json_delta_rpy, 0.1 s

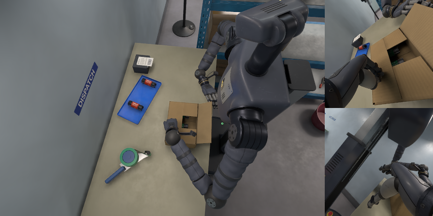R 96 -114 67, -31 68 -67, -27 61 74, 96, tips 15 -12 123, 21 106 124, 4 106 126, -13 107 122, -28 102 103. L 341 98 119, 0 0 -100, -18 98 0, 0, tips 12 -42 120, 22 -49 125, 3 -49 125, -12 -51 122, -28 -53 110. Base. Camera 303 437 1164, 11 -41 -91, -99 -11 -7

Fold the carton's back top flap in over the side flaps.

{"right": {"position": {"x": 10.6, "y": 1.2, "z": 9.9}, "rotation": {"roll": 0.2, "pitch": 0.1, "yaw": 0.1}}}
